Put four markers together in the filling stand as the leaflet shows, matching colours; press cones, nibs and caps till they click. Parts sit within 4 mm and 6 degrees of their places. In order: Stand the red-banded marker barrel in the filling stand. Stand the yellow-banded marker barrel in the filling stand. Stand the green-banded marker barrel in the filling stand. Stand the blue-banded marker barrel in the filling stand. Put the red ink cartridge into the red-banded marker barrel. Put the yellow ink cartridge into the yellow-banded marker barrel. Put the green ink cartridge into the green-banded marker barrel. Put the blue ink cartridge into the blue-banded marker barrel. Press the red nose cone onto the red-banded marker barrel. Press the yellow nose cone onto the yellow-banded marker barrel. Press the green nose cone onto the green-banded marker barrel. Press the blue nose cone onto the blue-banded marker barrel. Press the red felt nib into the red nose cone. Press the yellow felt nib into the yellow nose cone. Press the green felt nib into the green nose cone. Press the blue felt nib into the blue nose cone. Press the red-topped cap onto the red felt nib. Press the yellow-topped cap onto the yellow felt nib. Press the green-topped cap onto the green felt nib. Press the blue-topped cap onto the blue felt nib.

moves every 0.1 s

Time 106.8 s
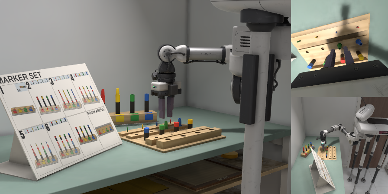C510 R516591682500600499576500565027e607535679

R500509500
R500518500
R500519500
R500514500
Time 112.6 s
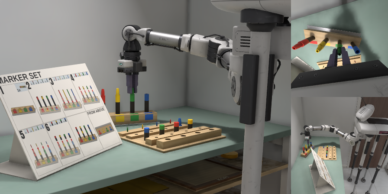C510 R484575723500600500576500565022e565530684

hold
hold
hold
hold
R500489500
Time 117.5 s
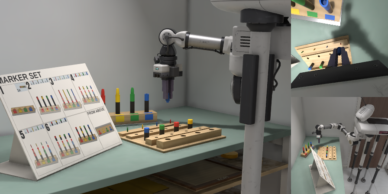C510 R517576708500600499576500565012e604531680

R469473534
R468475535
R469480534
R471486532
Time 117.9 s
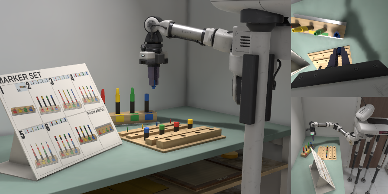C510 R506566720500600499576501565012e586526683

R478499525
R486510516
R494515508
R499514503
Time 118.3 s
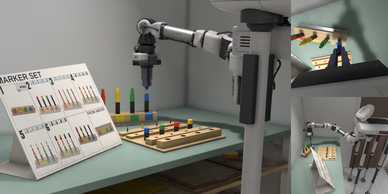C510 R499569728500600500576500565012e576528684

R500510500
R500505500
R500502500
hold
hold
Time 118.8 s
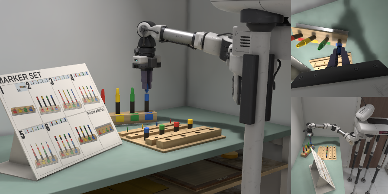C510 R499571728500600500576500565012e576529684

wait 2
R500501500
R500503499
R500505499
R500505500
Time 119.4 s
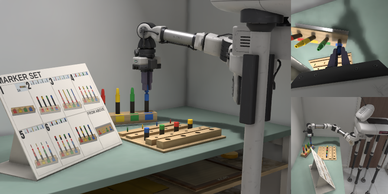C510 R499572728500600500576500565012e577530685

R500505500
R500506500
R500506500
R500506500
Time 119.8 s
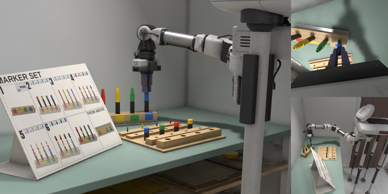C510 R499574728500600500576500565012e577531685

R500507500
R500509500
R500512500
R501514501
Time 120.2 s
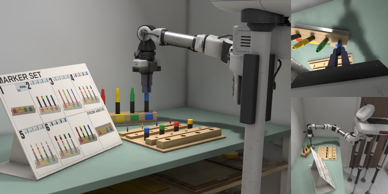C510 R499575728499600501576500565012e577531685

R501516501
R500518501
R499502501
hold
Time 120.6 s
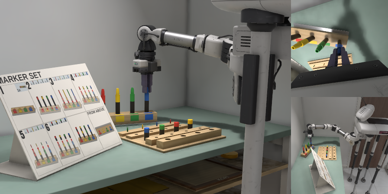C510 R499575728500600500576500565012e577531685

hold
hold
hold
hold
